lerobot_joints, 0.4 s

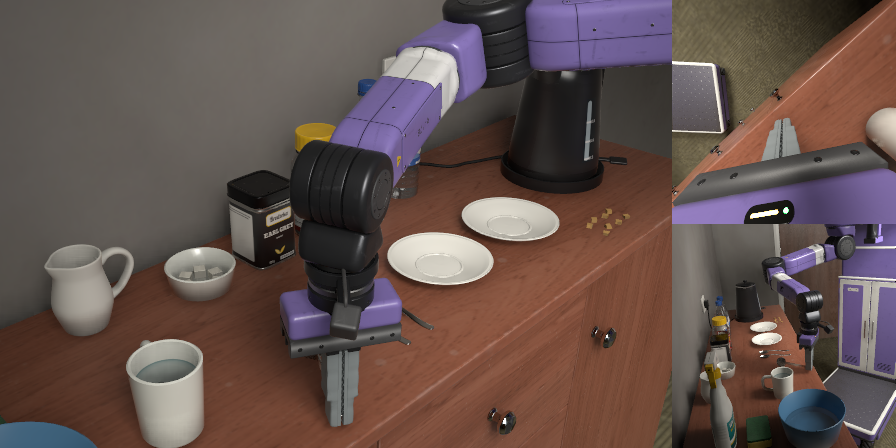R joints 30 81 -100 93 -101 82 -40, 833 122 24, 1 -4 -100, 96 27 0, 1. Torso joints 393. Camera 834 764 573, 0 -89 -46, -100 0 0
{"j1.pos": 29.7, "j2.pos": 81.5, "j3.pos": -100.4, "j4.pos": 93.2, "j5.pos": -100.6, "j6.pos": 81.8, "j7.pos": -40.4, "grip.pos": 1, "t1.pos": 393.5}

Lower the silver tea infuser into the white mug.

{"j1.pos": 35.1, "j2.pos": 82.9, "j3.pos": -91.8, "j4.pos": 94.0, "j5.pos": -92.8, "j6.pos": 79.7, "j7.pos": -42.2, "grip.pos": 0, "t1.pos": 393.6}
